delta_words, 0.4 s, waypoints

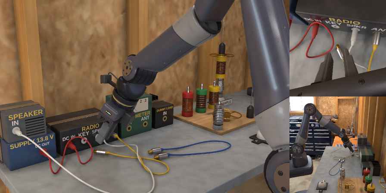R -113 338 830, -45 87 21, 42 0 91, 22. Camera 1256, 0 26 97, 100 0 0

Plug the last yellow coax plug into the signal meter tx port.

R left 2 down 23 near 1 ccw 12
